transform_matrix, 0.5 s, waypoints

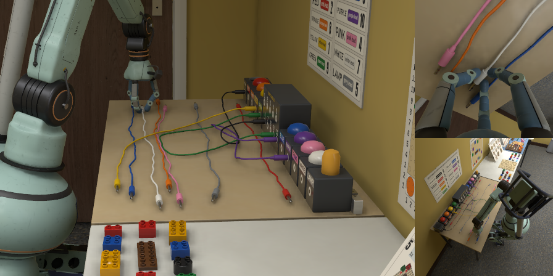R 327 231 755, 3 -2 -100, -98 20 -3, 15, tips 0 -15 147, 13 8 146, -14 9 146. Base. Camera -371 -1710 1292, 41 86 -29, 90 -43 1
matrix: -0.201 -0.979 0.026 0.327 -0.980 0.200 -0.020 0.231 0.015 -0.030 -0.999 0.755; gripper: 0.015; thumb: 0.000 -0.015 0.147; index: 0.013 0.008 0.146; middle: -0.014 0.009 0.146
base: 0.000 0.000 0.000

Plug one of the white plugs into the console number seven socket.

matrix: -0.201 -0.979 0.029 0.328 -0.980 0.200 -0.022 0.231 0.016 -0.033 -0.999 0.752; gripper: 0.023; thumb: 0.000 0.016 0.125; index: -0.018 -0.014 0.118; middle: 0.015 -0.012 0.123
